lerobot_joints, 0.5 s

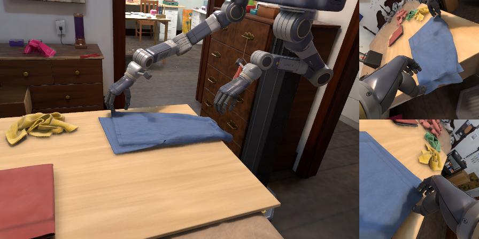R joints 11 54 -67 51 32 -50 29, 657 -50 52, 0 0 -100, 97 23 0, 42, tips 15 18 124, 21 75 125, 4 76 125, -12 76 122, -28 78 109. L joints 9 -47 -20 142 -19 -58 8, 266 163 122, 3 0 -100, -100 -6 -3, 45, tips 15 -17 124, 21 -77 125, 4 -77 125, -13 -77 121, -28 -79 109. Torso joints 604. Base. Camera 815 1025 568, -34 -82 -46, -94 34 9
{"right_j1.pos": 11.2, "right_j2.pos": 54.5, "right_j3.pos": -66.9, "right_j4.pos": 51.3, "right_j5.pos": 31.5, "right_j6.pos": -49.8, "right_j7.pos": 29.1, "right_grip.pos": 44, "right_thumb_x.pos": 14.9, "right_thumb_y.pos": 18.1, "right_thumb_z.pos": 124.5, "right_index_x.pos": 21.0, "right_index_y.pos": 75.2, "right_index_z.pos": 125.4, "right_middle_x.pos": 4.1, "right_middle_y.pos": 75.7, "right_middle_z.pos": 125.4, "right_ring_x.pos": -12.3, "right_ring_y.pos": 76.2, "right_ring_z.pos": 121.6, "right_little_x.pos": -27.9, "right_little_y.pos": 78.1, "right_little_z.pos": 109.3, "left_j1.pos": 8.9, "left_j2.pos": -47.1, "left_j3.pos": -19.6, "left_j4.pos": 142.5, "left_j5.pos": -19.4, "left_j6.pos": -58.4, "left_j7.pos": 7.8, "left_grip.pos": 47, "left_thumb_x.pos": 14.7, "left_thumb_y.pos": -16.8, "left_thumb_z.pos": 124.1, "left_index_x.pos": 20.9, "left_index_y.pos": -76.7, "left_index_z.pos": 125.4, "left_middle_x.pos": 4.0, "left_middle_y.pos": -76.7, "left_middle_z.pos": 125.1, "left_ring_x.pos": -12.7, "left_ring_y.pos": -77.3, "left_ring_z.pos": 121.4, "left_little_x.pos": -27.5, "left_little_y.pos": -79.4, "left_little_z.pos": 109.4, "t1.pos": 604.4, "forward.pos": 0.0, "left.pos": 0.0, "turn_left.pos": 0.0}

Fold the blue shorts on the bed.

{"right_j1.pos": 10.5, "right_j2.pos": 53.6, "right_j3.pos": -66.8, "right_j4.pos": 49.2, "right_j5.pos": 31.1, "right_j6.pos": -47.7, "right_j7.pos": 28.8, "right_grip.pos": 44, "right_thumb_x.pos": 15.1, "right_thumb_y.pos": 18.3, "right_thumb_z.pos": 124.5, "right_index_x.pos": 21.0, "right_index_y.pos": 75.3, "right_index_z.pos": 125.4, "right_middle_x.pos": 4.0, "right_middle_y.pos": 75.8, "right_middle_z.pos": 125.2, "right_ring_x.pos": -12.4, "right_ring_y.pos": 76.8, "right_ring_z.pos": 121.6, "right_little_x.pos": -27.8, "right_little_y.pos": 78.8, "right_little_z.pos": 109.4, "left_j1.pos": 8.9, "left_j2.pos": -47.1, "left_j3.pos": -19.6, "left_j4.pos": 142.5, "left_j5.pos": -19.3, "left_j6.pos": -58.5, "left_j7.pos": 7.8, "left_grip.pos": 47, "left_thumb_x.pos": 14.8, "left_thumb_y.pos": -16.6, "left_thumb_z.pos": 124.1, "left_index_x.pos": 20.9, "left_index_y.pos": -76.8, "left_index_z.pos": 125.4, "left_middle_x.pos": 4.1, "left_middle_y.pos": -77.2, "left_middle_z.pos": 125.1, "left_ring_x.pos": -12.6, "left_ring_y.pos": -76.9, "left_ring_z.pos": 121.4, "left_little_x.pos": -27.6, "left_little_y.pos": -79.8, "left_little_z.pos": 108.7, "t1.pos": 604.4, "forward.pos": 0.2, "left.pos": -0.1, "turn_left.pos": 0.0}
